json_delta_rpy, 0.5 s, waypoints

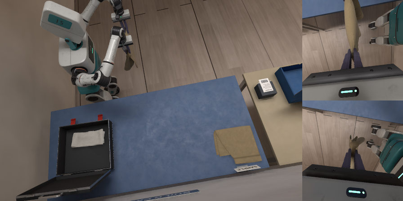R 423 -90 409, 4 14 -99, -100 -1 -4, 12. L 433 99 409, 4 -14 -99, -100 -1 -4, 9. Base. Camera 591 -974 1556, -5 38 -92, 98 -16 -12

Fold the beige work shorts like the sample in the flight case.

{"right": {"position": {"x": 0.9, "y": -0.2, "z": 0.0}, "rotation": {"roll": 0.0, "pitch": 0.1, "yaw": 0.0}, "grip": 0.05}, "left": {"position": {"x": 0.8, "y": -0.1, "z": -0.2}, "rotation": {"roll": 0.0, "pitch": 0.1, "yaw": 0.0}, "grip": 0.04}, "base": {"forward": -3.8, "left": 0.0, "turn_left": -1.4}}
